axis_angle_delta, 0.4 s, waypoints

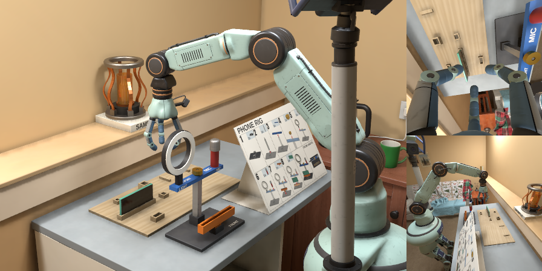R 573 94 1100, 0 0 -100, -75 67 0, 48, tips 0 -32 147, 28 16 146, -28 16 147. Base. Camera -494 1313 1719, 56 -75 -34, -80 -60 1

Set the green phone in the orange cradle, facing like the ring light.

position: 4.8 3.8 -8.0; rotation: 0.00 -0.02 1.00 28.9; thumb: 0.0 0.0 0.0; index: 0.0 0.0 0.1; middle: 0.0 0.0 0.0
